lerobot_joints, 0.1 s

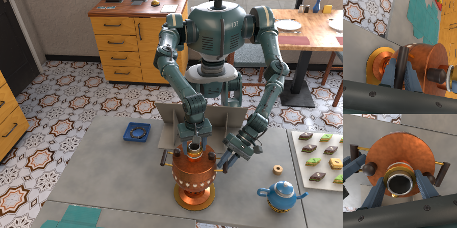R joints 96 12 -109 32 -72 87 9, 646 -203 279, -1 0 -100, 16 -99 0, 59. L joints 73 -2 -79 34 100 -39 -164, 677 -98 198, 38 -66 -65, -21 -75 63, 18. Torso joints 456. Base. Camera 1319 -301 1024, -76 3 -64, 8 100 -5
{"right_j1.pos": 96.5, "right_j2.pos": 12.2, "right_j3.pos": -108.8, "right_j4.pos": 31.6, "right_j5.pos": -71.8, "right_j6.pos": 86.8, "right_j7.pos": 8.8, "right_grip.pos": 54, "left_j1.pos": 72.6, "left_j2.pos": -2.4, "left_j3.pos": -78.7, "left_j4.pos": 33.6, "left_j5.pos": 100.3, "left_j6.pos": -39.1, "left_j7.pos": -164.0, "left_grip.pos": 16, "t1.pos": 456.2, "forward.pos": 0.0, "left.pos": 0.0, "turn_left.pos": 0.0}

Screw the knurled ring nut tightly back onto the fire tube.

{"right_j1.pos": 98.3, "right_j2.pos": 12.2, "right_j3.pos": -114.3, "right_j4.pos": 33.0, "right_j5.pos": -66.9, "right_j6.pos": 85.2, "right_j7.pos": 38.2, "right_grip.pos": 45, "left_j1.pos": 72.4, "left_j2.pos": -2.2, "left_j3.pos": -78.9, "left_j4.pos": 34.0, "left_j5.pos": 100.1, "left_j6.pos": -39.0, "left_j7.pos": -164.2, "left_grip.pos": 0, "t1.pos": 454.9, "forward.pos": 0.0, "left.pos": -0.2, "turn_left.pos": 0.0}
